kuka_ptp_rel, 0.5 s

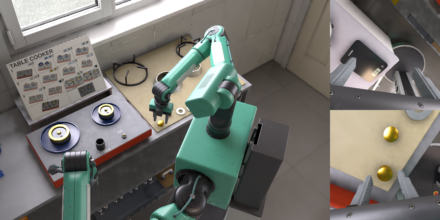R joints 92 72 -120 134 -110 70 -30, 376 -320 47, 0 0 -100, -100 -9 0, 49. L joints 102 70 -78 130 -72 105 -117, 406 311 322, 0 0 -100, 0 -100 0, 110. Torso joints 617. Base. Camera -18 764 1428, 22 -63 -75, -93 -36 3

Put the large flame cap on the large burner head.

R: PTP_REL {A1 -2.12, A2 -0.93, A3 -0.54, A4 -1.20, A5 -2.05, A6 -1.68, A7 0.65}
